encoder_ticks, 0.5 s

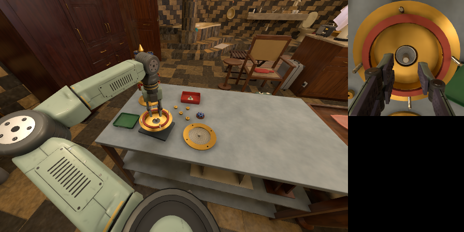R joints -64 105 78 105 72 97 -59, 688 69 122, 0 0 -100, -26 97 0, 34. Torso joints 592. Base. Head -3 44. Camera 238 -4 525, 72 -4 -69, -5 -100 0
1322,3247,2936,3248,2866,3149,1372,34,592,0,0,2048,2012,2547

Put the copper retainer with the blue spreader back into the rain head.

1471,3300,2941,3166,2825,3160,1296,66,592,0,0,2048,2012,2547
